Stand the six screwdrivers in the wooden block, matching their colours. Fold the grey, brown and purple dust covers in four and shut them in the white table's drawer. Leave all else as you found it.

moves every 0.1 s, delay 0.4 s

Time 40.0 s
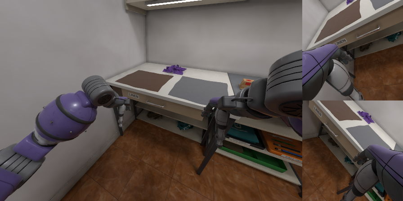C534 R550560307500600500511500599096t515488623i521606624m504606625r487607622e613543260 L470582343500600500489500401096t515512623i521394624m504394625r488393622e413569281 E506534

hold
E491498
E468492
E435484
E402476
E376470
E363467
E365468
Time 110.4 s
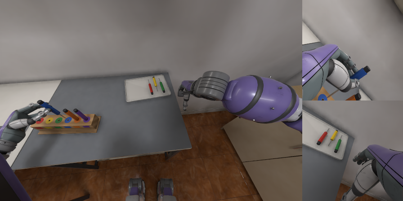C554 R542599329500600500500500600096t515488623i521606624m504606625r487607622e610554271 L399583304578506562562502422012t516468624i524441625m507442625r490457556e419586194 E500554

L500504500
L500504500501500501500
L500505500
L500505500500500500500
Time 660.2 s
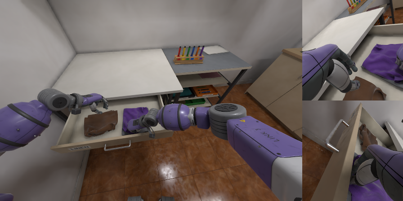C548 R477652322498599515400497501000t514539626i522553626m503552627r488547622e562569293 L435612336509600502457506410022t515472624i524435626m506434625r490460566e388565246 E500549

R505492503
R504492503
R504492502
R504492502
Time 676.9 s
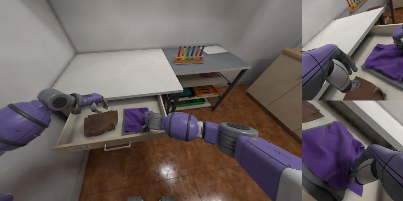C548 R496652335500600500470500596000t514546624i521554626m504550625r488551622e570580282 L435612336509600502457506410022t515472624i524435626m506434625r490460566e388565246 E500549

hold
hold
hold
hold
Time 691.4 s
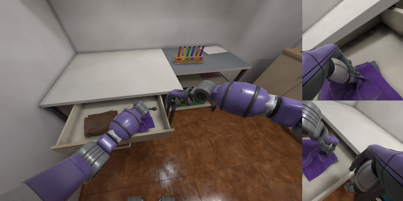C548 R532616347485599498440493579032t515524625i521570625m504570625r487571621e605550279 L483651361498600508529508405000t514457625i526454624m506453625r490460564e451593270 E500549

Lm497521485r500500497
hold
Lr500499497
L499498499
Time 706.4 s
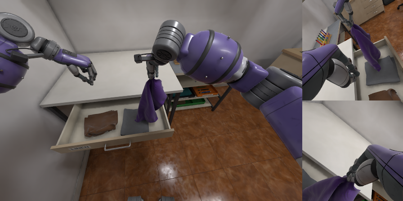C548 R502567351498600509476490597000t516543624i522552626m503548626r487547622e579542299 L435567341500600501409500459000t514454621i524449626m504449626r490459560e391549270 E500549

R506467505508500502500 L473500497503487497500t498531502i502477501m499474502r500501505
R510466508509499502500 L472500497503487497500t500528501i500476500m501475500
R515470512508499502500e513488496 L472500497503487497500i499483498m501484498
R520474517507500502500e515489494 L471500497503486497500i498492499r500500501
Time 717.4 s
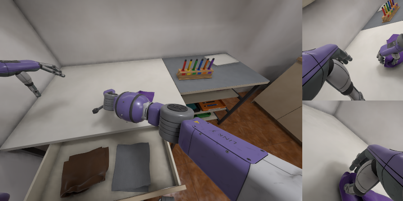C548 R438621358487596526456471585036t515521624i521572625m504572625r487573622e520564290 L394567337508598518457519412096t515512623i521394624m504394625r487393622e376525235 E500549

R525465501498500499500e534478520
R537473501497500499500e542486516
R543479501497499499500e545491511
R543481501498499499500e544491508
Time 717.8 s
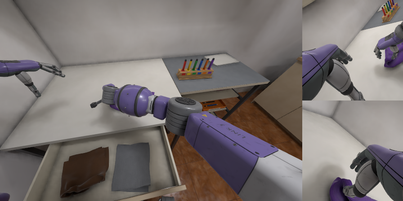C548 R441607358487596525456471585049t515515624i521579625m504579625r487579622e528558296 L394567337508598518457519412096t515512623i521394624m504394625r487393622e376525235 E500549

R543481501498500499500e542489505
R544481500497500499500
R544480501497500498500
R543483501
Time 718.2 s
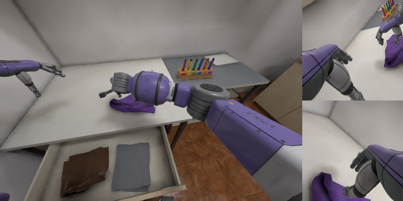C548 R458596358488597522455475586050t515515624i521579625m504579625r487579622e547553302 L394567337508598518457520412096t515512623i521394624m504394625r487393622e376525235 E500549

R545484502498500499500
R545488502498500499500
R547494503498500499500
R547498504498500499500
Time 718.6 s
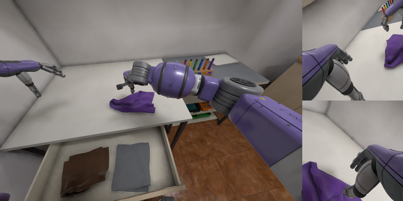C548 R478588358490598519455478587050t515515624i521579625m504579625r487579622e565549302 L394568337509598518457520412096t515512623i521394624m504394625r487393622e376525235 E500549

R547500505
R547500505499500500500
R546501504498500499500
R548501504e530491483
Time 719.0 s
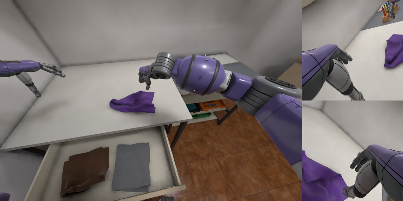C548 R498585360491598517455481587050t515515624i521579625m504579625r487579622e582547297 L394568337509598518457520412096t515512623i521394624m504394625r487393622e376525235 E500549

R546500504
R547500505499500500500
R542500504
R535500503499500499500
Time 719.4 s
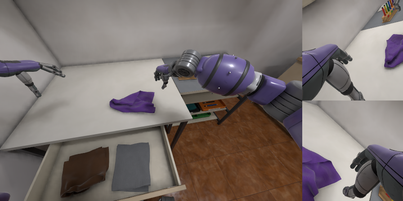C548 R519585361492599515455483587050t515515624i521579625m504579625r487579622e596544289 L394567337508598518457520412096t515512623i521394624m504394625r487393622e376525235 E500549

R527500503
R518500502
R509500501499500500500
hold
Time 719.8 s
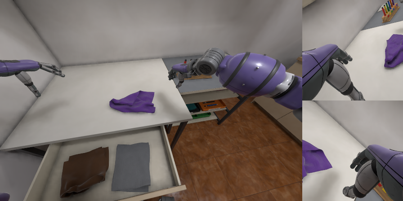C548 R537585363492599514454484588050t515515624i521579625m504579625r487579622e605542282 L394567337508598518457520412096t515512623i521394624m504394625r487393622e376525235 E500549

hold
hold
R493503503500502499500t500504500i500498500m500497500r500497500 L510505503499503501500t500495501i500503501m500503500r500503500
R486506506499504499500t500506500i500495500m500495500r500495500 L521510506499507501500t500490501i500508501m500509500r500508500
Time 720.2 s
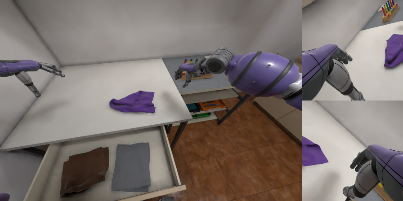C548 R542585364493599513454485588050t515515624i521579625m504579625r487579622e607541280 L394567337508598518457519412096t515512623i521394624m504394625r487393622e376525235 E500549

R481510509498506499500m500495500r500495500 L530515510498509501500t500485501i500511501m500513500r500512500
R478511511498507499500t500504500i500496500m500496500r500496500e479503518 L537517512498511502500i500512500m500512500r500511500
R476512511497508499500t500503500i500499500m500499500 L541518513498512503500i500511500m500512500r500511500
R475510512498508500500t501514498i500493499m500496499 L540518512498512503500i500512500m500512500r500511500
R475512511498508499500t500501500i501500500m500499500 L540519512497512502500t500499498i500512500m500512500r500512500
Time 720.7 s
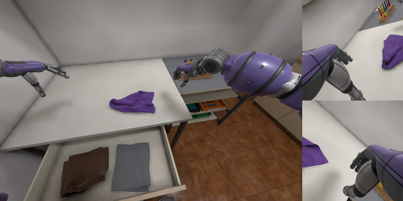C548 R538586365494599512458486590042t515519624i521576625m504576625r487576622e603543284 L400570339509598516451518415091t515507624i521400626m504400625r487399622e377537240 E500549

R475511511498508499500t500509498i500494499m500496499 L540519512498512502500t500493500i500511500m500512500r500512500
R475511511498508499500t499493501i500502501m500501501 L541519512498513502500t500488500i500511500m500511500r500512500
R475511512498508499500 L540518512498513502500t500489500i500505500m500505500r500505500
R476511512498507499500 L539518512498512502500t500490500i500504500m500503500r500504500
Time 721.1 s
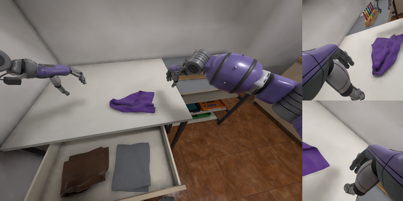C548 R528592370496600509469490594029t516527623i521571625m504572625r488573622e591546292 L417578344507599511436513424065t515496625i521415626m504416625r488414622e384551253 E500549

R477512511498507499500m500501500 L539518512498511502500t500497500i500504500m500502500r500502500
R477515510498507499500e468502510 L541519512498512502500t501483497i500512498m500507499
R480517509498506500500 L538519511498512502500t499497500i500501500m500501500
R482519507499506500500 L536524511498511502500t500491498i500503499m500502499
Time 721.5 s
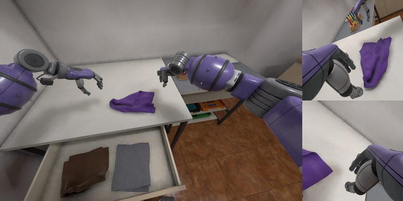C548 R517597375499600506480494598034t515523624i521572625m504572626r488573622e578548298 L435586349505600506422508437043t516485625i521427626m504427625r488425622e393559266 E500549

R485522506499505500500 L532527511499510502500t499505501i500494501m500497501
R486521505499504500500 L528527510500509502500
R489517504499504499500 L522522508500507501500
R492513503 L516517506500505501500m500499500
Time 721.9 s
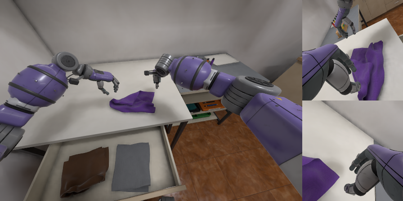C548 R508603379500600502490498599036t515521624i521572626m504573626r488573622e564550302 L452595354503600501412503452028t516475624i521433625m504431625r488427622e405563278 E500549

R494509502500502500500 L512512504500504501500
R497504501 L506505502
L502502501
hold
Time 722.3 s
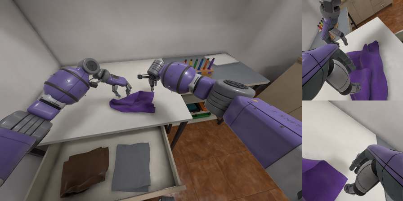C548 R502612381501600500496500600036t515521624i521572626m504573626r488573622e554553302 L463606358501600500407500464034t515478624i521429626m504429626r488427622e415566284 E500549

R500501500 L500500500
hold
hold
R499503500 L500505500500501500500
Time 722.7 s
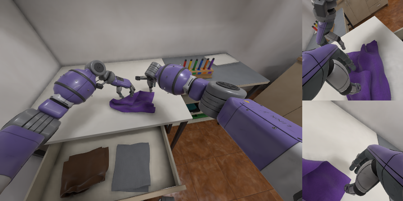C548 R501613382500600500498500600036t515521624i521572626m504573626r488573622e552553302 L465608359500600500406500466035t515478624i521429626m504428625r488427622e417566285 E500549

R499507499500501500500 L500510501500502500500
R498512499 L500515501500504500500
R497514499500502501500 L500517501500505499500
R497515499 L501518501500504499500
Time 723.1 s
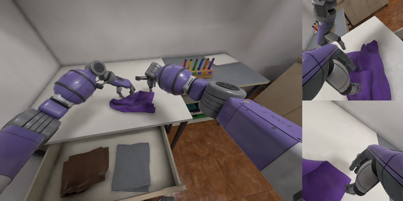C548 R501614382500600500498500600036t515521624i521572626m504573626r488573622e552554302 L465608359500600500406500466035t515478624i521429626m504428625r488427622e417566285 E500549

R499514499 L500518501500502500500
R500513499 L500516501e504500501
R500511500 L500514500
R500508500 L500510500
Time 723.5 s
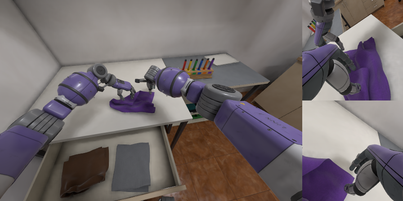C548 R500619381500600500500500600036t515521624i521572626m504573626r488573622e549556301 L465615359501600500404501472035t515478624i521429626m504428625r488427622e420568286 E500549

R499506500 L500509499
R500503500
hold
hold
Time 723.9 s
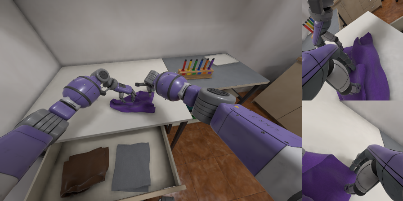C548 R500625381499600500500500600036t515521624i521572626m504573626r488573622e547558300 L465622360501600500404500473035t515478624i521429626m504428625r488427622e422569286 E500549

hold
L500500501500501500500
L500501501
hold
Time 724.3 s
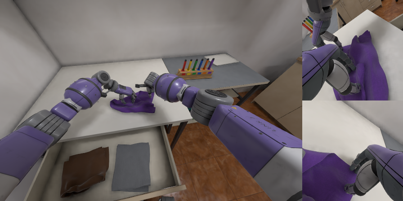C548 R500626381499600500500500600036t515521624i521572626m504573626r488573622e547559300 L465623360500600500404500473035t515478624i521429626m504428625r488427622e422569286 E500549

L500502499
hold
L500501500
L500501501
L500502500
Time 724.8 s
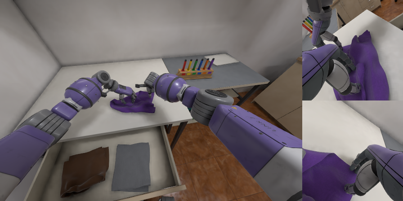C548 R500626381499600500500500600036t515521624i521572626m504573626r488573622e547559300 L465624360500600500403500474035t515478624i521429626m504428625r488427622e423569286 E500549

hold
L500499500
L500499500
hold
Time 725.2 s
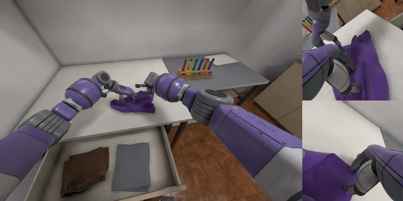C548 R500626381499600500500500600036t515521624i521572626m504573626r488573622e547559300 L465624360500600500404500474035t515478624i521429626m504428625r488427622e423569286 E500549

hold
hold
hold
Lt500495500i500506500m500505500r500506500
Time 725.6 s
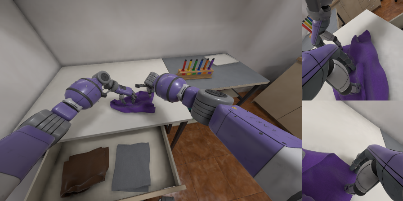C548 R500626381499600500500500600036t515521624i521572626m504573626r488573622e547559300 L465624360500600500404500474035t515478624i521429626m504428625r488427622e423569286 E500549

hold
Lt500495500i500506500m500505500r500506500
Lt500496500i500506500m500505500r500506500
Lt500496500i500506500m500505500r500506500
Lt500496500i500506500m500505500r500506500
Lt500495500i500506500m500505500r500506500
Lt500495500i500507500m500505500r500506500
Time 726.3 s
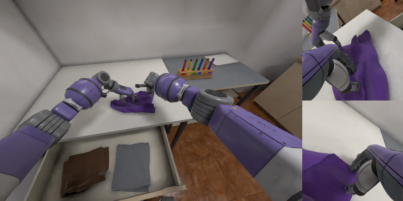C548 R500626381499600500500500600036t515521624i521572626m504573626r488573622e547559300 L465624360500600500404500474025t515474624i521435626m504433625r488434622e423569286 E500549

Lt500495500i500507500m500505500r500506500
Lt500495500i500508499m500506500r500506499
Lt501494500i500508498m500506500r500506499
Lt501493500i500508498m500506500r500506500
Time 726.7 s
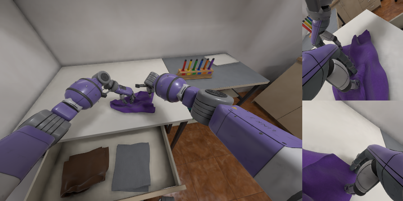C548 R500626381499600500500500600036t515521624i521572626m504573626r488573622e547559300 L465624360500600500404500474013t515469625i521442626m504439626r488441622e423569286 E500549

Lt501492499m500506499r500505500
Lt501496498m500507499
Lt501485496i499507497m500504498
Lt504467487i497517493m501508495
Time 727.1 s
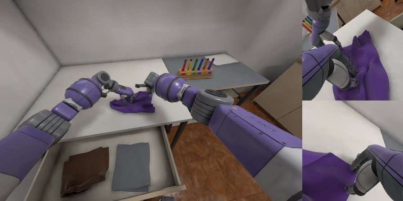C548 R500626381499600500500500600036t515521624i521572626m504573626r488573622e547559300 L465624360500600500404500474005t514466625i521448626m504446626r487449621e423569286 E500549

Lt507452475i496525487m502512492
Lt508450470i495529484m502514491
hold
Lt508450469i495529483m504515492
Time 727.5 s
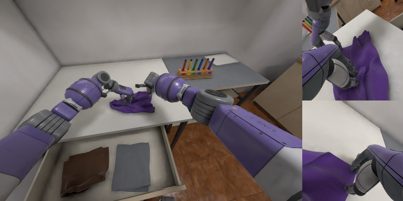C548 R500626381499600500500500600036t515521624i521572626m504573626r488573622e547559300 L465624360500600500404500474002t514466626i522449626m503449626r487453621e423569286 E500549

hold
hold
hold
R500501500
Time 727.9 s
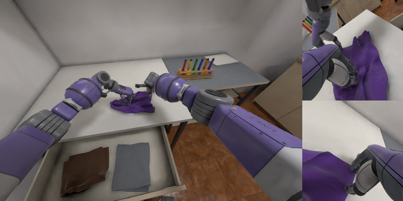C548 R500626381499600500500500600036t515521624i521572626m504573626r488573622e547559300 L465624360500600500404500474000t514463625i522449626m502449625r487453621e423569286 E500549

R500503500
R500503500
R500503500
R500504500
R500504500t500503500i500497500m500497500r500497500
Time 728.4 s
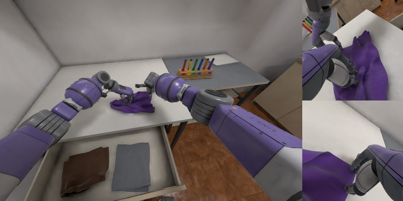C548 R500626381499600500500500600036t515521624i521572626m504573626r488573622e547559299 L465624360500600500404500474000t515463625i522448626m504449626r487452622e423569286 E500549

R500505500t500505500i500495500m500495500r500495500
R500504500i500495500r500495500
Rt501505500i500495500m500495500r500495500
Rt501505500i500495500m500495500r500495500
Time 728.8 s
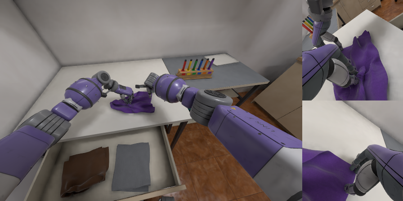C548 R500627381499600500500500600036t515521624i521572625m504572625r488573622e546559300 L465624360500600500404500474000t515463625i522448626m504449626r487452622e423569286 E500549

Ri500495500m500495500r500495500
Rt500505500i500494500m500495500r500495500
R501503499t500505500i500494500m500495500r500495500
Rt500505500i500494500m500495500r500495500
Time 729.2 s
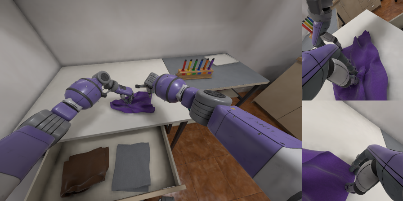C548 R500627381499600500500500600026t515525624i521567626m504566625r488567622e546559300 L465624360500600500404500474000t515463625i522448626m504449626r487452622e423569286 E500549

Rt500506500i500494500m500495500r500495500
R500504500t500506500i500493500m500495500r500495500
Rt500507499i500493499m500495500r500495500
Rt500507499i500493499m500495500r500495500
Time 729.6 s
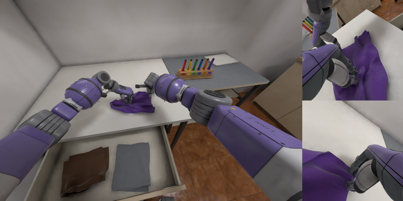C548 R500626381499600500500500600016t515529625i521561626m504560625r488560622e546559300 L465624360500600500404500474000t515463625i522448626m504449626r487452622e423569286 E500549

Rt500506500i500493499m500495500r500495500
R501503499t500506500m500495500r500495500
Rm500495500r500495500
Rt502519493i499489496m501494497
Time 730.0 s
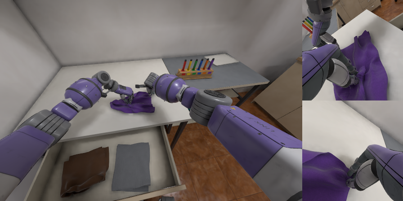C548 R500627381499600500500500600004t515535625i521554626m504554625r487554622e546559300 L465624360500600500404500474000t515463625i522448626m504449626r487452622e423569286 E500549

Rt505535482i497481490m501490494
Rt508546471i496474485m502487492
R500503500t508543472
R500503500t509539474
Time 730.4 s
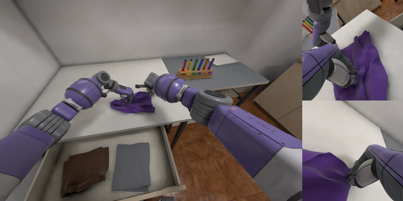C548 R500626381499600500500500600000t515538625i521547625m504548626r487548622e546559300 L465624360500600500404500474000t515463625i522448626m504449626r487452622e423569286 E500549

hold
hold
hold
hold
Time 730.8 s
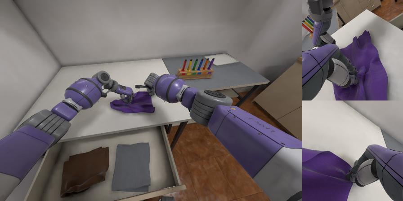C548 R500627381499600500500500600000t513548622i522545624m503547624r487547622e546559299 L465624360500600500404500474000t515463625i522448626m504449626r487452622e423569286 E500549

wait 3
R500501500 L500500500
R500495500501500500500 L499492501500498500500
R500488499t508535477i496477486 L497483502500497500500
R500483497502500500500t506522487i498488493m501496496r499507501 L494479502500495500500
R500483494503500500500t503493500i500510500m500513500r499517501 L492480501500492500500
R501484492503500499500t502471503i502525502m500522501r499525500 L489482501500490500500
R501486492502500500500t502468504i501526501m500521502r500519500 L488483501500489500500
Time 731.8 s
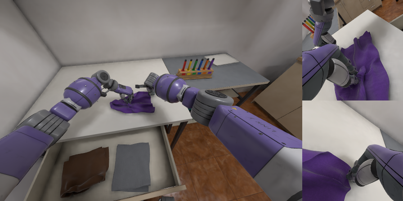C548 R500625381500600501500499600000t513548622i521545624m503547625r487547622e548559299 L465620360500600500404500471000t515462625i522448626m504448626r487452622e421569286 E500549

R500491495501500500500t502475503i499520501m501517501r501510499 L492490501500493500500
Rm501509500r501506499 Lt508451470
L500500500
Ri500501500
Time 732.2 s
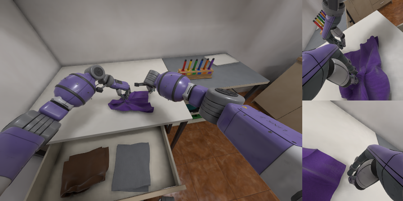C548 R500617378500600506500494600024t515528624i522567626m503566625r486570622e555558300 L460612360500600500409500458000t514462625i522449626m504448626r487452622e415567283 E500549

L500500500
Li495531483
hold
hold
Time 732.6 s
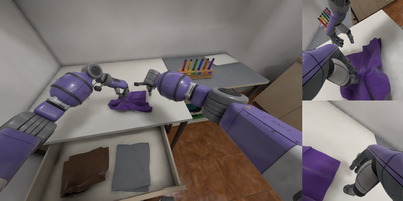C548 R500617378500600506500494600042t515518625i521575626m504575625r487576621e556558300 L460611360500600500410500457000t515462625i522448626m504448626r487452622e415567283 E500549

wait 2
R494502502500497500500
R487503504501493500500
R481504505501489500500
R478505505500487500500
R477506506501486501500
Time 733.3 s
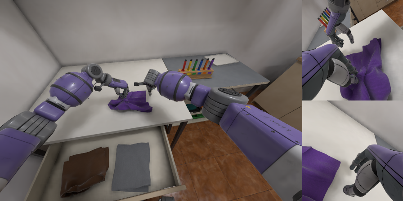C548 R499617378500600506498494600042t515518625i521575626m504575625r487576621e555558300 L460611360500600500410500457000t515462625i522449626m504448626r487452622e415567283 E500549

R478508506501487501500
R485512504500492500500
R492515502
R496514501
